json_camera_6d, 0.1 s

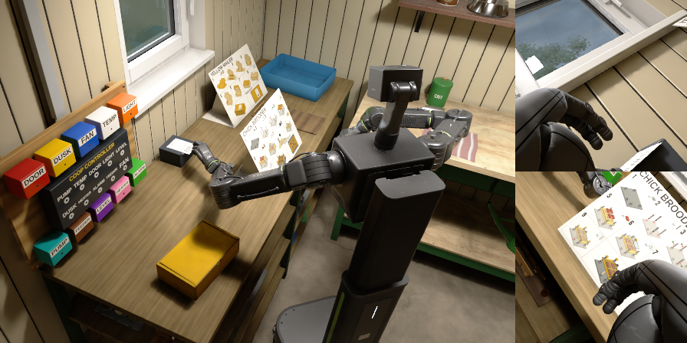R 362 -90 1786, -15 76 63, -99 -14 -6, 44, tips 13 11 104, 20 67 105, 5 68 105, -8 34 56, -18 33 50. L -258 -90 1819, -57 -6 82, 27 93 25, 26, tips 12 -20 104, 20 -59 105, 5 -59 105, -8 -34 56, -18 -33 50. Base. Camera 1210, 6 -77 -64
{"right": {"position": [0.362, -0.090, 1.786], "rotation": [-0.041, 0.637, -0.770, -0.988, -0.140, -0.064], "gripper": 0.044, "thumb": [0.013, 0.011, 0.104], "index": [0.020, 0.067, 0.105], "middle": [0.005, 0.068, 0.105], "ring": [-0.008, 0.034, 0.056], "little": [-0.018, 0.033, 0.050]}, "left": {"position": [-0.258, -0.090, 1.819], "rotation": [0.779, -0.364, 0.511, 0.268, 0.929, 0.254], "gripper": 0.026, "thumb": [0.012, -0.020, 0.104], "index": [0.020, -0.059, 0.105], "middle": [0.005, -0.059, 0.105], "ring": [-0.008, -0.034, 0.056], "little": [-0.018, -0.033, 0.050]}, "base": [0.000, 0.000, 0.000]}

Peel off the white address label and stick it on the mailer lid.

{"right": {"position": [0.362, -0.090, 1.786], "rotation": [-0.041, 0.636, -0.771, -0.988, -0.141, -0.064], "gripper": 0.044, "thumb": [0.013, 0.011, 0.104], "index": [0.020, 0.066, 0.105], "middle": [0.005, 0.068, 0.105], "ring": [-0.008, 0.034, 0.056], "little": [-0.018, 0.033, 0.050]}, "left": {"position": [-0.272, -0.085, 1.845], "rotation": [0.778, -0.363, 0.512, 0.222, 0.922, 0.316], "gripper": 0.026, "thumb": [0.013, -0.020, 0.104], "index": [0.020, -0.058, 0.105], "middle": [0.005, -0.059, 0.106], "ring": [-0.008, -0.034, 0.056], "little": [-0.018, -0.033, 0.051]}, "base": [0.000, 0.000, 0.000]}
